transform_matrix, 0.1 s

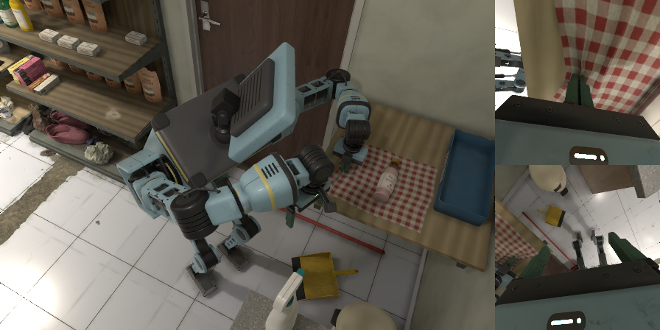R 470 28 229, 0 0 -100, 0 -100 0, 110. L 346 400 13, -1 0 -100, 93 36 -1, 2. Base. Camera 819 -479 1137, -49 41 -77, 64 77 0
right matrix: 1.000 0.000 0.001 0.470 0.000 -1.000 0.001 0.028 0.001 -0.001 -1.000 0.229; gripper: 0.110
left matrix: -0.360 0.933 -0.011 0.346 0.933 0.360 -0.001 0.400 0.003 -0.011 -1.000 0.013; gripper: 0.002
base: 0.000 0.000 0.000

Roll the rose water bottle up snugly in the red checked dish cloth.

right matrix: 1.000 0.000 0.001 0.470 0.000 -1.000 0.000 0.029 0.001 0.000 -1.000 0.229
left matrix: -0.360 0.933 -0.008 0.349 0.933 0.360 0.002 0.401 0.004 -0.007 -1.000 0.015; gripper: 0.003
